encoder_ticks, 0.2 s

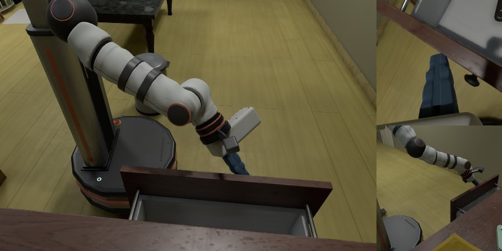R joints -1 45 58 -147 27 41, 432 -494 162, 55 -38 -74, -73 -66 -20, 0. Torso joints 764. Camera 311 -836 637, 0 73 -69, 100 1 0
2039,2560,2712,376,2355,2511,0,764

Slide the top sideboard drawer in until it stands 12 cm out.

2069,2562,2647,384,2331,2477,1,764
